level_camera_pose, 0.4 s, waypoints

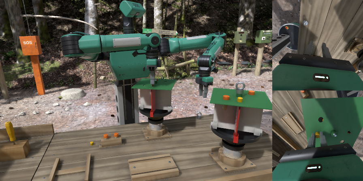R 76 243 939, -1 100 0, 16 0 99, 16. L 397 381 1086, 0 100 0, 26 0 -97, 32. Base. Camera 1368, -1 29 96, 100 4 0
R519561485499600500516500599016 L599595522500600500526500403032 B500500500

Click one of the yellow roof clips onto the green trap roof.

R519566485500600500516500599000
